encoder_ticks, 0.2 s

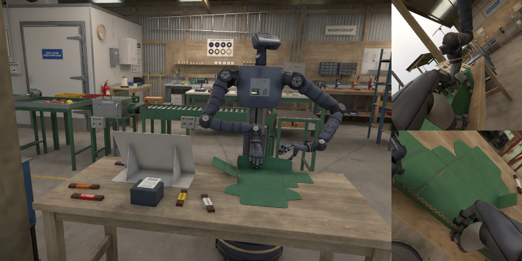R joints 35 21 -88 106 9 -83 84, 353 5 21, -17 0 -99, 98 8 -17, 0, tips 17 41 122, 22 55 124, 5 55 123, -12 52 120, -28 56 109. L joints -4 60 -44 100 -27 45 53, 307 158 81, 13 -65 -75, -15 73 -67, 57, tips 15 -11 124, 21 -83 125, 5 -83 125, -13 -84 122, -28 -85 109. Torso joints 819. Base. Camera 2011 -123 611, -96 -15 -23, -16 99 2
2447,2288,1046,3259,2150,1103,2999,0,17,41,122,22,55,124,5,55,123,-12,52,120,-28,56,109,2005,2725,1545,3184,1740,2555,2655,57,15,-11,124,21,-83,125,5,-83,125,-13,-84,122,-28,-85,109,819,0,0,2048

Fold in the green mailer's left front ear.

2441,2287,1041,3243,2156,1114,2996,0,18,61,113,20,43,120,4,53,122,-12,51,120,-28,56,109,2024,2718,1539,3169,1736,2562,2667,54,15,-14,124,21,-82,125,4,-82,125,-13,-82,122,-28,-84,109,818,0,0,2048
